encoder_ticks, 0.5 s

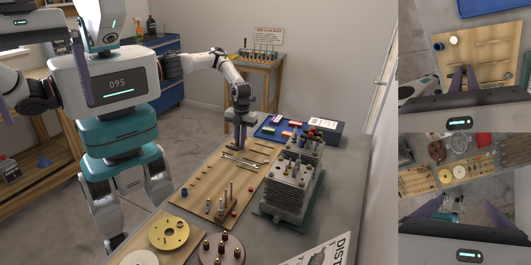R joints 151 28 -121 75 -41 107 -140, 420 -200 461, 0 0 -100, 0 -100 0, 128. L joints 104 112 -121 130 -105 80 -45, 238 447 23, 0 -1 -100, 91 41 0, 13. Torso joints 389. Base. Camera 953 -205 652, -73 46 -50, 55 83 -5
3771,2364,666,2904,1586,3266,452,128,3234,3324,670,3527,848,2955,1532,13,389,0,0,2048

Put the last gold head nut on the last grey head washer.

3770,2365,665,2906,1586,3264,453,128,3331,3302,785,3549,965,3135,1850,0,390,0,0,2048
